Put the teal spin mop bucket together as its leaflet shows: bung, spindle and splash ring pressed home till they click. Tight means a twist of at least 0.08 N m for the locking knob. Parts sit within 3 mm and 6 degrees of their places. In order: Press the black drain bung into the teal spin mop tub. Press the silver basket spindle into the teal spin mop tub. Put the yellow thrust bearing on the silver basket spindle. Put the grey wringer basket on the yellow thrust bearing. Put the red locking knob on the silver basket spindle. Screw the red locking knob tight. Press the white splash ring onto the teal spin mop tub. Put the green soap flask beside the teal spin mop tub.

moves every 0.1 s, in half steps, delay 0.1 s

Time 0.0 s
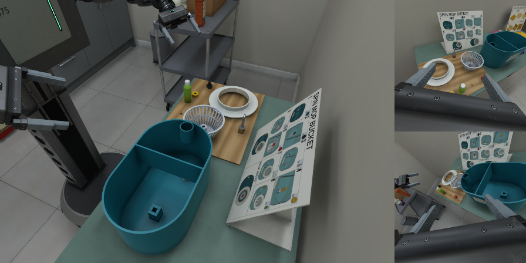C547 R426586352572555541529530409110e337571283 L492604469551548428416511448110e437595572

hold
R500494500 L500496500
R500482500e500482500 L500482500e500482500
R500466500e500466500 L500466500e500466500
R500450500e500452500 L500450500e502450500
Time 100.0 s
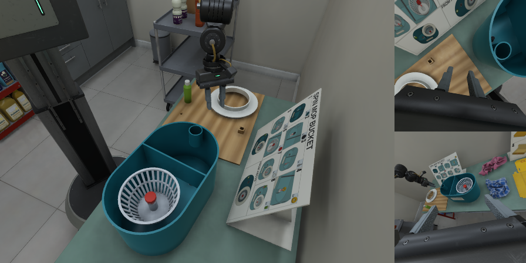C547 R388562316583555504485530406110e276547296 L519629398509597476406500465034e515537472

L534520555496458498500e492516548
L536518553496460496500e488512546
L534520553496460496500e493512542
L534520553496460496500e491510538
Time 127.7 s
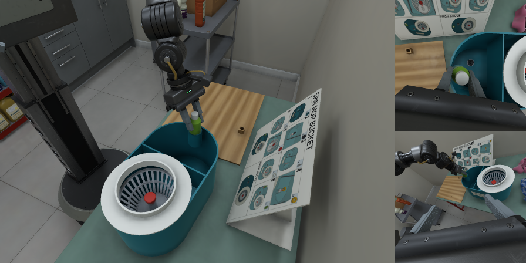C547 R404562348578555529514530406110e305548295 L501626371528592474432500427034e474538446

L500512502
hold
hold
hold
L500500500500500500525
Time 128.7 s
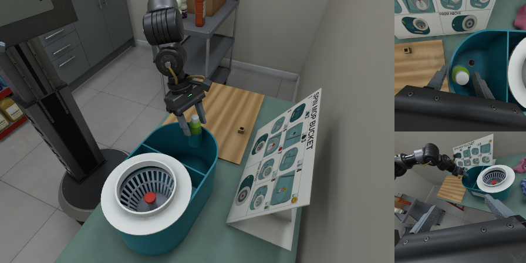C547 R404562348578555529514530406110e305548295 L501628371528592474432500427059e474541445

L500496500
L500482500
L500464500
L498438502
L496420504
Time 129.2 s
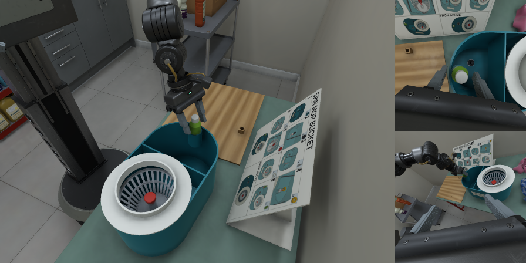C547 R404562348578555529514530406110e305548295 L501624371528592474432500427059e474536446

L483410515
L471414527e507432530
L461430539
L454448544
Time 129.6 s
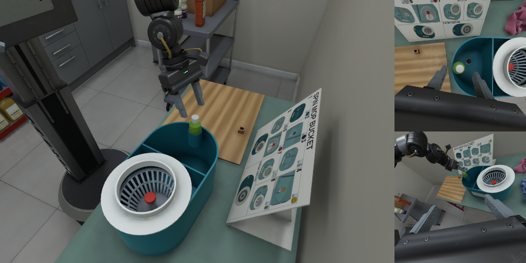C547 R404562348578555529514530406110e305548295 L497607375529592473432500427059e476524452

L461468539
L473482527
L486494512
L496498504
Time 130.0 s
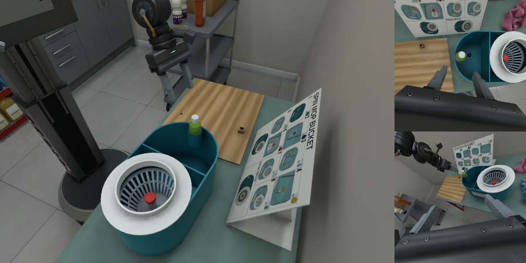C547 R404562349578555529514530406110e305548295 L491601381529592473432500427059e477520457

hold
hold
hold
hold
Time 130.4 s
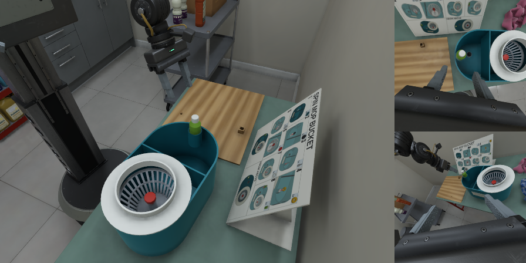C547 R404562348578555529514530406110e305548295 L490601381528592474432500427059e477520457

hold
hold
hold
hold
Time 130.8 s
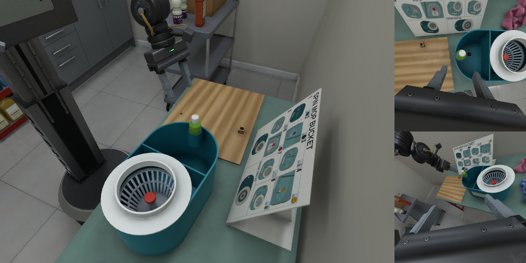C547 R404562348578555529514530406110e305548295 L490601381528592474432500427059e477520457

hold
hold
hold
hold
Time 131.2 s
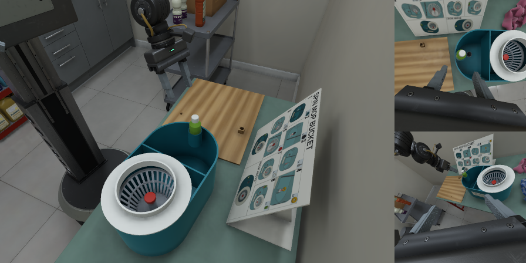C547 R404562349578555529514530406110e305548295 L490601382528592474432500427059e477520457

done
